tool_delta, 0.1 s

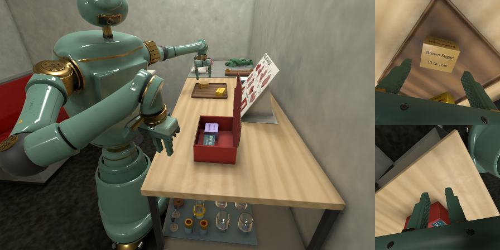R -81 358 481, 10 98 18, -87 0 50, 26. L 102 415 1416, 6 98 -19, 95 0 32, 84. Base. Camera 1300, -2 50 87, 100 4 0

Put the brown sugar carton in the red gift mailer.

R500500500 L506500527500500499500 B500500500
